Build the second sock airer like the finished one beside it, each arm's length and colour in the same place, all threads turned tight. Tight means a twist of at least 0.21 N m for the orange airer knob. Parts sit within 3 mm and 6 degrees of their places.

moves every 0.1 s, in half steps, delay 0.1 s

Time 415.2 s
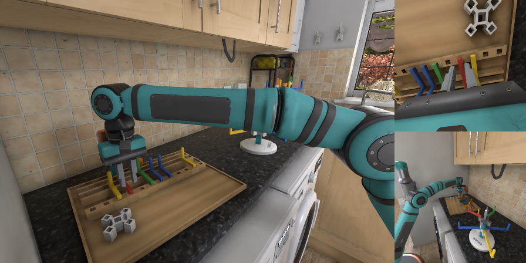C518 R446577366500600500424501435022

R503516500
hold
hold
hold
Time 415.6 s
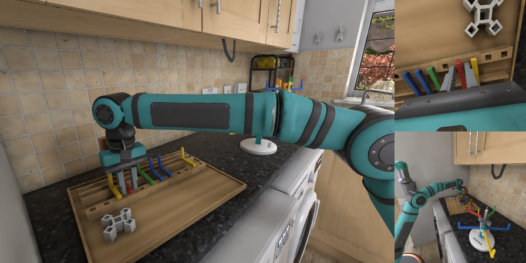C518 R446581366500600500424500435022

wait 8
R503496500500500500478
hold
hold
hold
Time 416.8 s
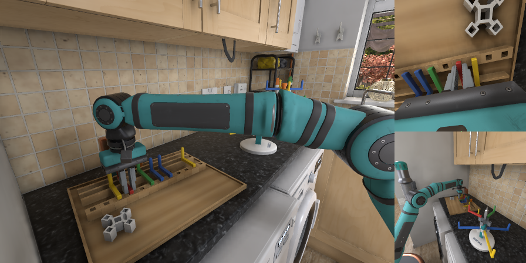C518 R446581366500600500424500435011

R503490500
R503478500
R506456500
R507434501
R522416511500504503500
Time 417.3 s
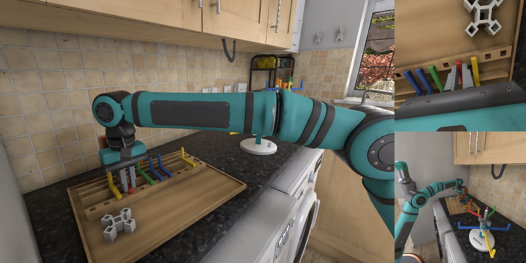C518 R446579366500600500424501435011

R546408526502508501500
R577408548503514503500
R607412566503520503500
R628418577505524504500
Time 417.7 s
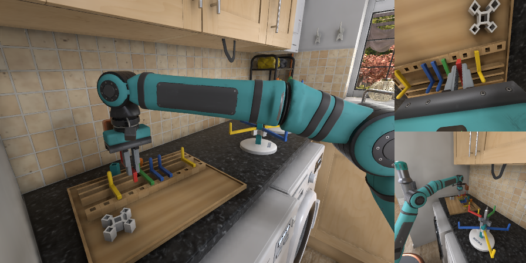C518 R452566369500600501422500437011

R639424585505526504500
R644428587505528503500
R647432589506528502500
R647434589506528501500
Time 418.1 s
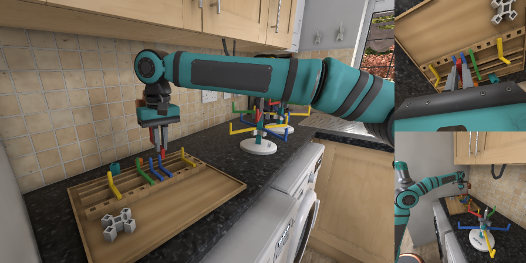C518 R471555382498600503414499448011

R647434590504528500500
R647436590504528500500
R647438591504528500500
R649440594504528500500
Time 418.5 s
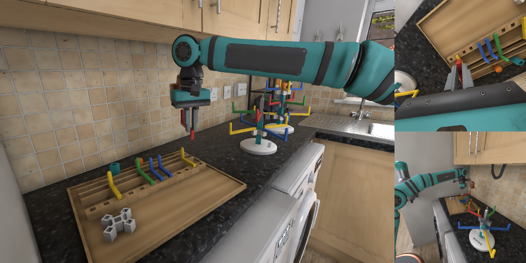C518 R494545396497600505408500462011

R649440593506528500500
R650440595506530502500
R651440592506530502500
R651440592504530501500
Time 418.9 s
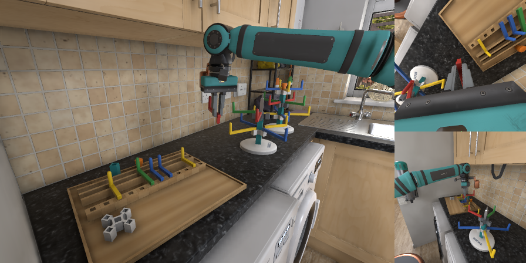C518 R516536411498600508403500476011

R651440591504528499500
R650444592502530498500
R648446594502530498500
R647452600502530498500
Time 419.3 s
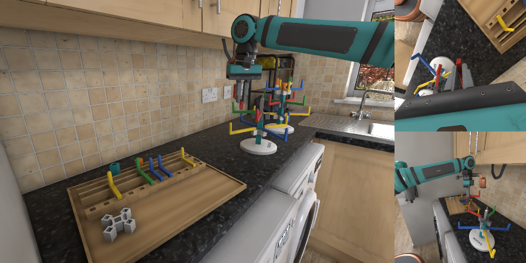C518 R539527425499600510400499492011

R644456607504530498500
R637464617504530498500
R628474626504530498500
R613486629504530498500
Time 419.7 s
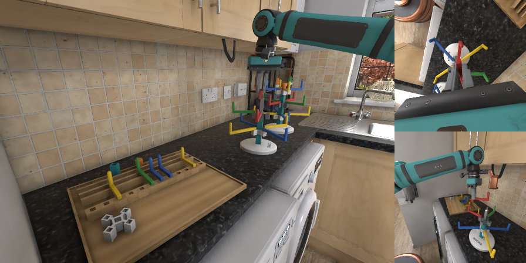C518 R561521441501599511400500509011

R595498625502528500500
R568510612498528500500
R536524595492528502500
R503544569488528503500
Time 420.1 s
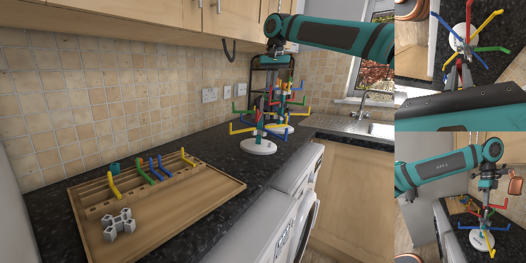C518 R577520460502599511403500524011

R473566543483528505500
R463580521485524505500
R467584508489516504500
R479574502493508503500
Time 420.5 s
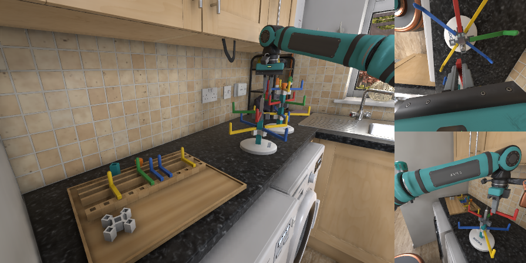C518 R575528469502600503408500538011

R493554499
R499534498
R501518497
hold
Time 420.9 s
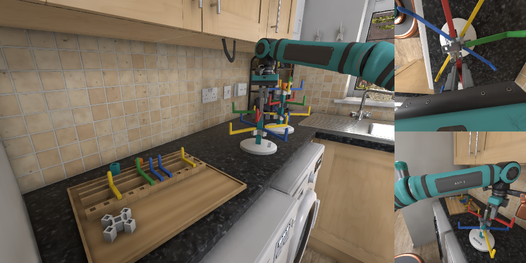C518 R573539470500600500409500541011

hold
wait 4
R499498498
R498498496
hold
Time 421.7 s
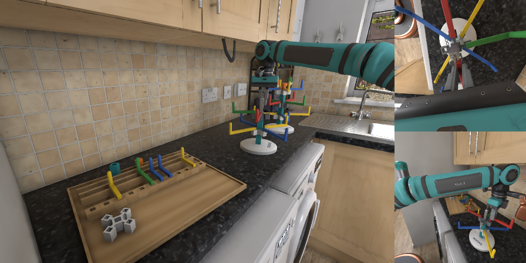C518 R573540470500600500409500541011

hold
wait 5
R504500498
R505506498
R505514498
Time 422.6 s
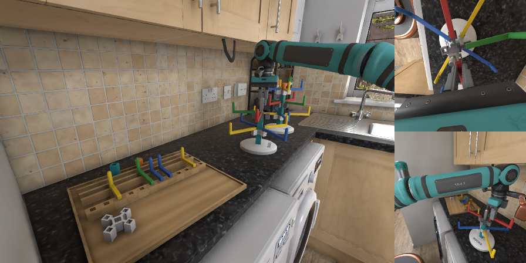C518 R572540470500600500409500541011

R503522497
R501526497
R501528497
R502524499
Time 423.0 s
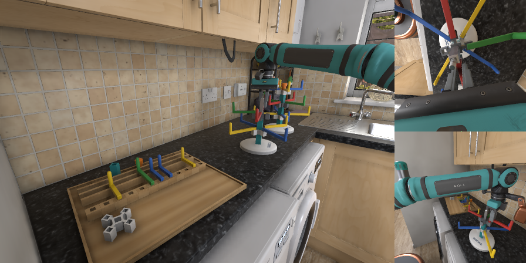C518 R573543469500600500409500541011

R502518499
hold
hold
hold
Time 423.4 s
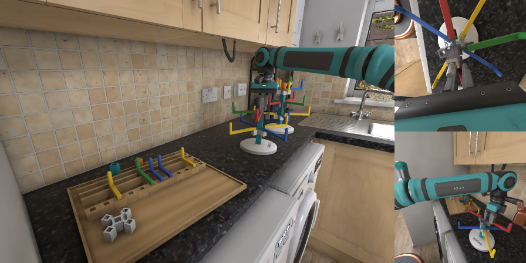C518 R573547470500600500409500541011

hold
R501498497503500501511
hold
hold
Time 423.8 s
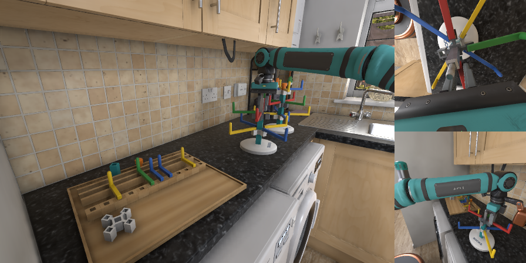C518 R573547470500600500409500541022

R501498497500500500500
R502490499
R502480499
R502456499
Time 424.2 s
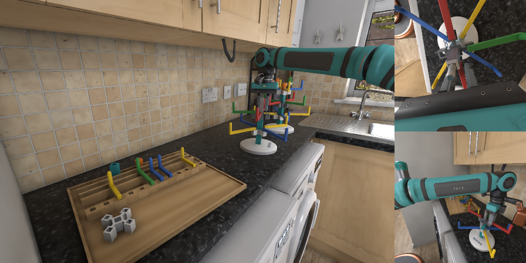C518 R573547470500600501409500541022

R501428497502498499500
R498400496507492497500
R495378489513484494500
R486378478516478493500
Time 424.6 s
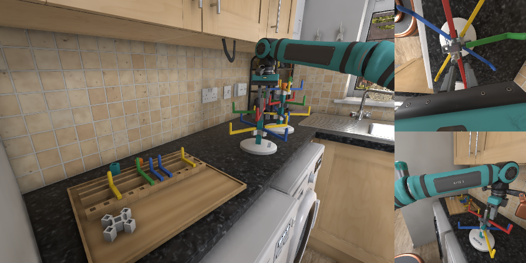C518 R573536469501600502408500540022

R475394461519476494500
R455424438519474495500
R436454412518472496500
R417484392515472495500
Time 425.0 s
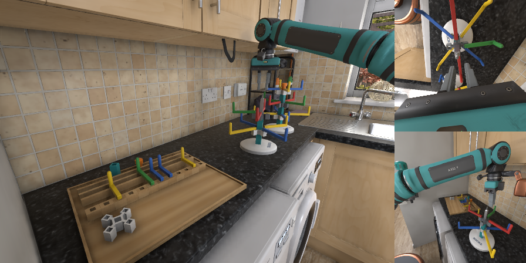C518 R568520464503599512404500527022

R402508381512472497500
R395526376510472500500
R388540378508472501500
R386548381504472501500
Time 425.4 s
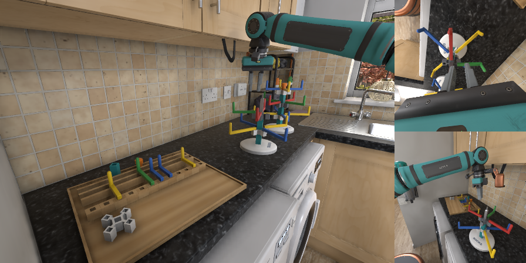C518 R553522446503598520401500512022

R381552384502470502500
R378554390498468500500
R375558394496468500500
R371558398494468500500
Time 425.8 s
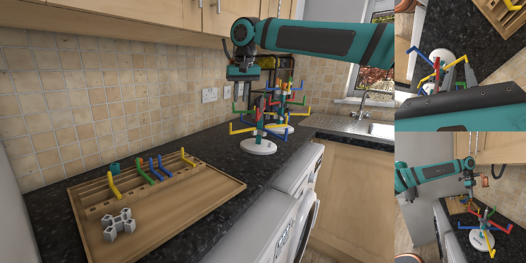C518 R534530428500598521400500496022

R368560400490468501500
R365560402488466501500
R366560404488466500500
R365562407488466498500
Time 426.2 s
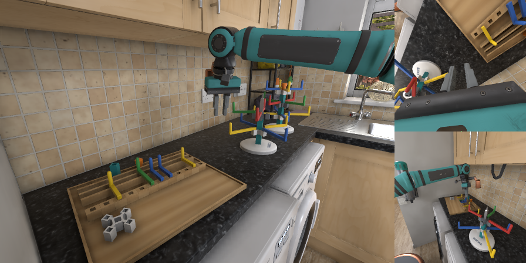C518 R514539413497599517402501479022

R366564408488466497500
R366566409487466496500
R368566411486466497500
R368566410486466497500
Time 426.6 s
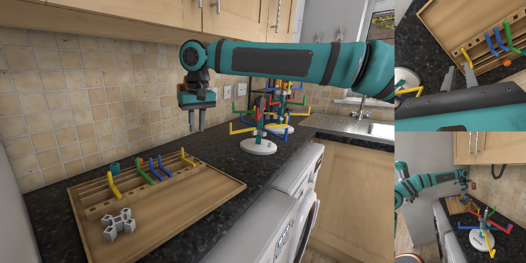C518 R493549399497599510408501461022

R369568411488464497500
R371570413489466495500
R380572419490468494500
R397574430492474495500
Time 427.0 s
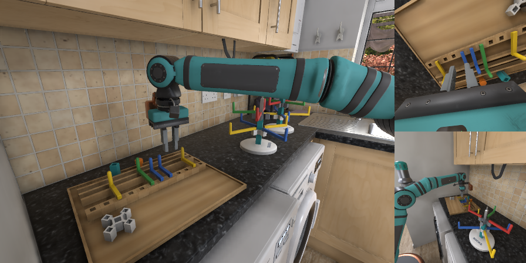C518 R472560385498600504417501445022

R421578445492478497500
R449578464496486499500
R475576480
R492564491
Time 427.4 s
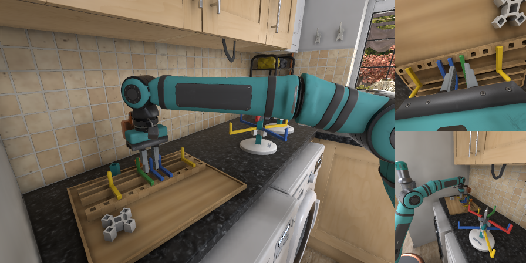C518 R460573377500600500424500436022

R500550497
R501530498
hold
hold
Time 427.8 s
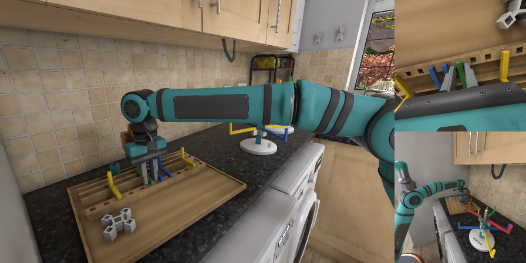C518 R459581376500600500424500435022

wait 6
R504496501
hold
hold
hold
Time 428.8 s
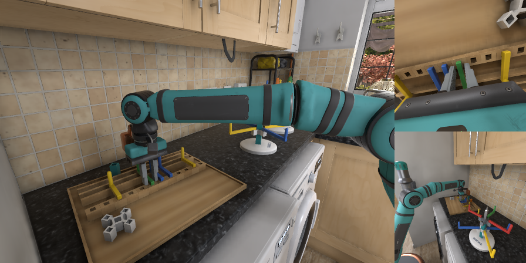C518 R459581377500600500424500435022

hold
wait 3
R501498498500500500493
hold
hold
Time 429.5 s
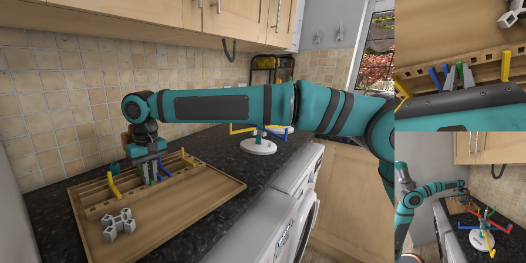C518 R459581377500600500424500435015

R501496498
R503496497500500500485
hold
hold
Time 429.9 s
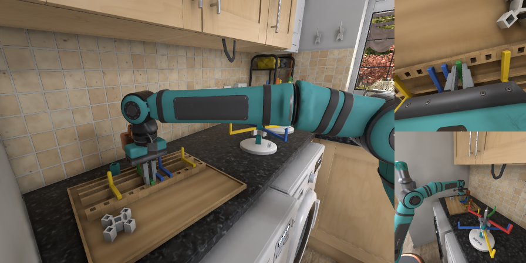C518 R459581377500600500424500435011

hold
R503490500
R503478500
R503456500
R504430501
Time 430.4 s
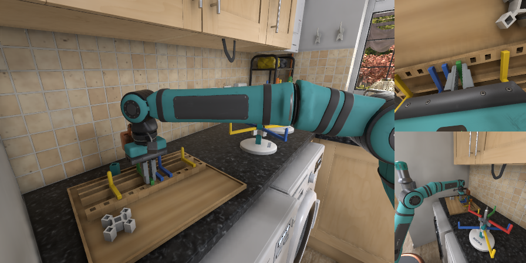C518 R459580376500600500424500435011

R516404503503510503500
R535384509506524505500
R564376520512542507500
R591378533514558508500
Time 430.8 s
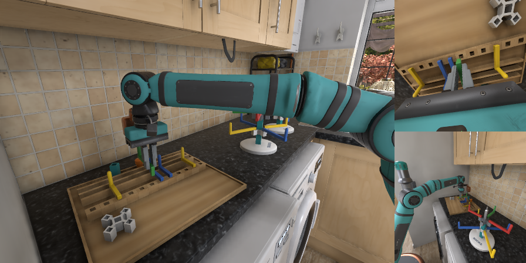C518 R461566377499600502420500440011

R616392547513572506500
R634412557511578504500
R645428564508582501500
R651442567506584500500
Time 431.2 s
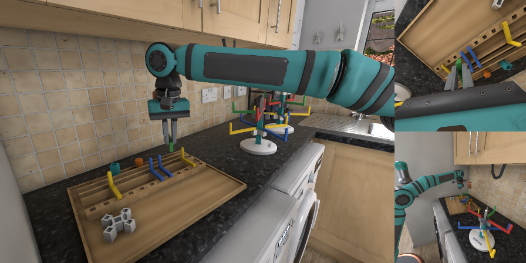C518 R478550384497600509403500474011

R653448569504584499500
R656452569504584498500
R655452569504584498500
R656450568504584497500
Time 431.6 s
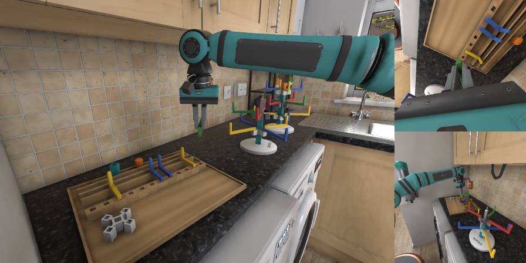C518 R501542395502599511402499519011

R656450570503584497500
R655452572503584497500
R655456574501586497500
R652458574501586497500
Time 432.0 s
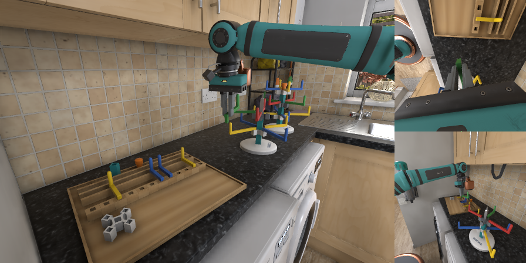C518 R525535406507599511420500560011

R654462574499584498500
R654466575500584500500
R654470577500582500500
R652476581500582500500
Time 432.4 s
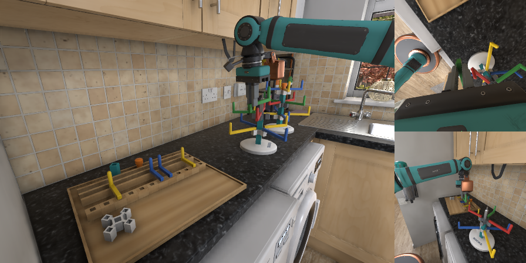C518 R548530418511599506455500589011

R644480589499584502500
R631488604499584504500
R607494619500582508500
R578504630501578512500
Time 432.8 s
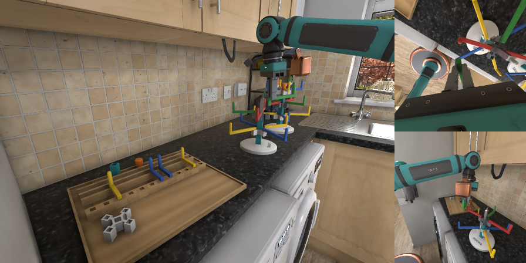C518 R570527432511599500498500600011

R550514626502570514500
R528528613504558516500
R515540587505542511500
R507552554504526507500
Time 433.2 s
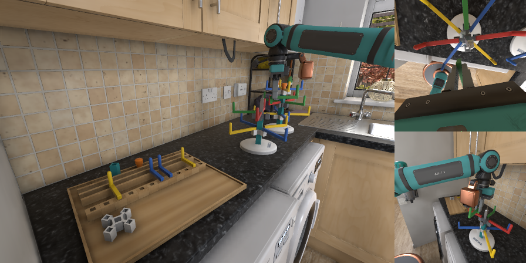C518 R577530451503600498534501594011

R505554528
R500546511
R501530502501502502500
hold
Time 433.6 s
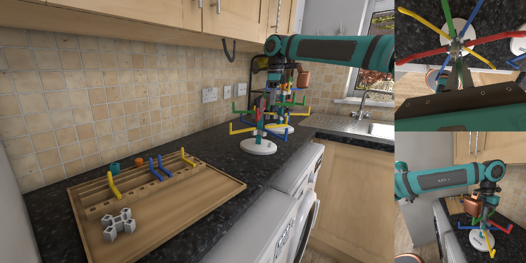C518 R578538456501600500542500591011

R501506497
hold
hold
hold
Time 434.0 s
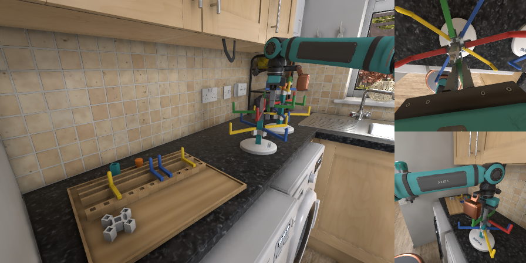C518 R578539456500600500542500591011

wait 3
R499498498
hold
hold
R501498497
hold
hold
R501502497
R499508498
R499518498500498500500
R501524497
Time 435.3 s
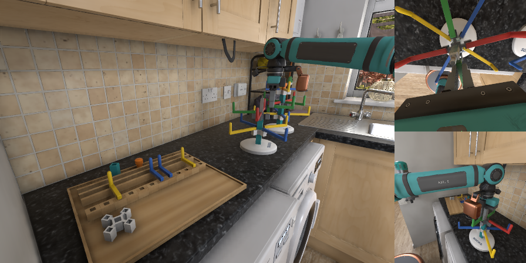C518 R578540456500600500542500591011

R501528497
R501526497
R501524497
R501518497
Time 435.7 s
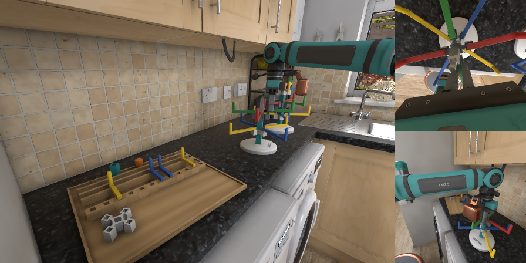C518 R578544456500600500541500591011

hold
hold
hold
hold
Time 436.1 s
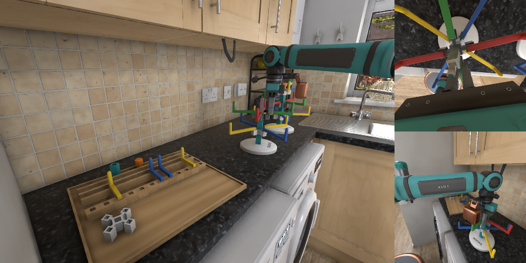C518 R578547456500600500541500591011

R502498499500500500511
hold
hold
hold
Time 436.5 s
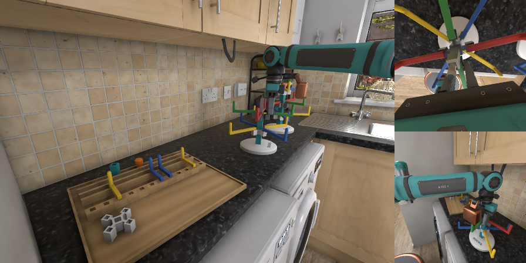C518 R578547456500600500541500591022

R501496497
R501484497
R500470496
R500446489499496498500
R496430477500490496500
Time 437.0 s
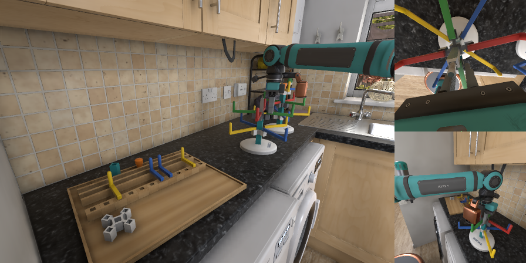C518 R578545456500600500541500591022

R483420448498476490500
R467422418495460483500
R439436395496442478500
R411452386496430476505
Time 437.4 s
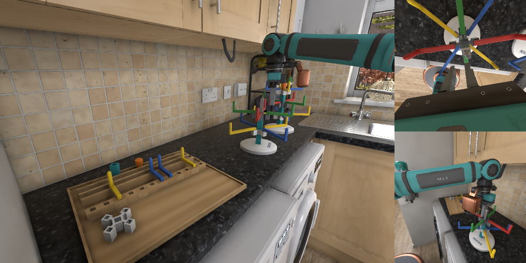C518 R576535450505600499532500595022

R382474394498424478500
R364490405499424480500
R352510418501426482500
R348524427501428484505
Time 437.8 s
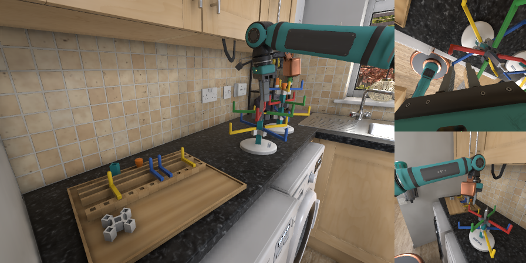C518 R560529434517599502494499600027

R347536429505432485500
R349546431506432487500
R348552434507436488500
R346554438508438488505
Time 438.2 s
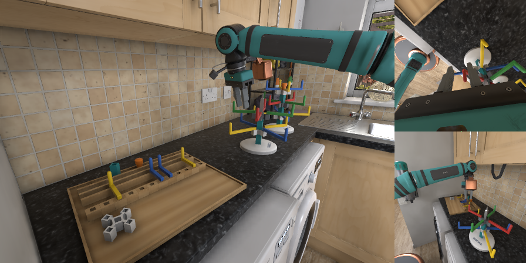C518 R536534423524596512457500590032

R342552444509440489500
R338548449509442491500
R334542455508446494500
R331538458508448494500
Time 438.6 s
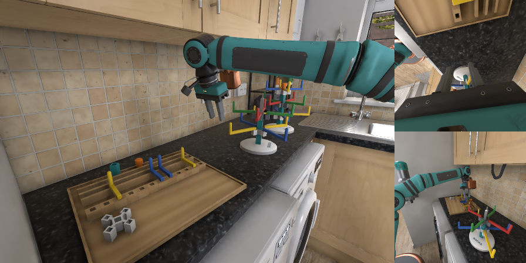C518 R511542414525594524430500571037

R328536462509450495500
R327534461509450496503
R327534463508450497500
R327536463508450498500
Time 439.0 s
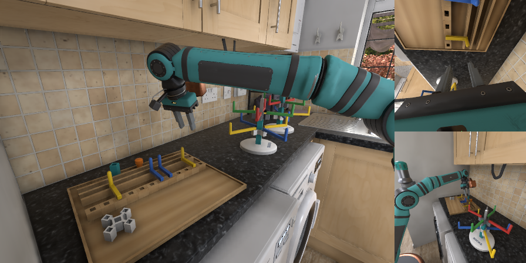C518 R484548408520592534413501549040

R325536464508450498500
R325536462511450500500
R328536462511452501500
R332538464511454501500
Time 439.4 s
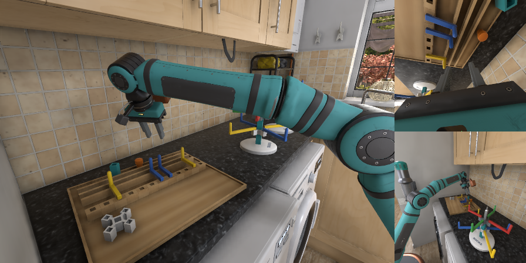C518 R457554402511590542403501524040

R350542467508458501500
R372548473508464501500
R409556480506472502500
R444558487504482502500
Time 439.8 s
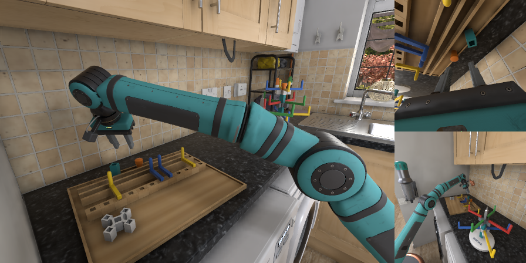C518 R432561397501588548400501501040

R472552491
R488540495
R498522498
hold
